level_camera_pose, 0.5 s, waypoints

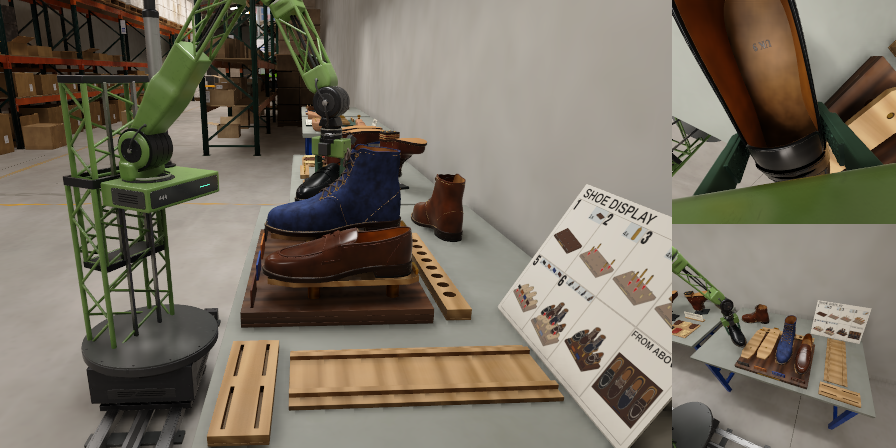R -12 324 1480, 0 100 0, 83 0 -56, 75. Base. Camera 467, 0 29 96, 100 -1 0
R497581620500600500583500444075 B500500500

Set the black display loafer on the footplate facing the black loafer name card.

R499581593500600501537500407069
